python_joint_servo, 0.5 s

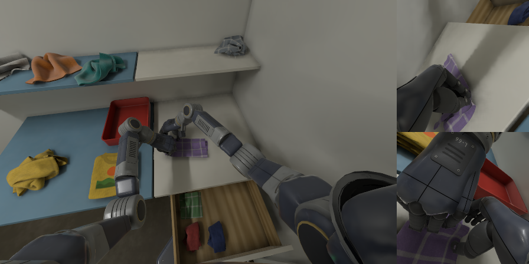R joints -3 50 -37 41 58 -60 -56, 593 46 787, 1 3 -100, 31 95 3, 48, tips 15 15 124, 21 78 125, 4 78 125, -12 78 122, -27 81 109. L joints -10 33 12 62 34 -97 -108, 508 60 781, 14 -9 -99, 31 95 -5, 0, tips 14 -40 125, 22 -49 125, 4 -48 125, -13 -47 122, -28 -49 109. Torso joints 586. Base. Head -10 52. Camera 113 -17 1440, 60 -10 -79, -17 -98 0
right.servo_j([-0.052, 0.869, -0.639, 0.722, 1.012, -1.048, -0.971])
right.gripper.move(0.048)
right.move_thumb(0.015, 0.015, 0.124)
right.move_index(0.021, 0.078, 0.125)
right.move_middle(0.004, 0.078, 0.125)
right.move_ring(-0.012, 0.078, 0.122)
right.move_little(-0.027, 0.081, 0.109)
left.servo_j([-0.174, 0.575, 0.209, 1.076, 0.599, -1.698, -1.879])
left.gripper.move(0.000)
left.move_thumb(0.014, -0.040, 0.125)
left.move_index(0.022, -0.049, 0.125)
left.move_middle(0.004, -0.048, 0.125)
left.move_ring(-0.013, -0.047, 0.122)
left.move_little(-0.028, -0.049, 0.109)
torso.move(0.586)
base.move(0.000, 0.000, 0.000)
head.move(-0.174, 0.906)

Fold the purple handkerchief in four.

right.servo_j([-0.070, 0.883, -0.636, 0.705, 1.013, -1.042, -0.963])
right.move_thumb(0.015, 0.016, 0.125)
right.move_ring(-0.012, 0.079, 0.122)
left.move_thumb(0.021, -0.084, 0.099)
left.move_index(0.018, -0.025, 0.112)
left.move_middle(0.005, -0.036, 0.119)
left.move_ring(-0.013, -0.048, 0.122)
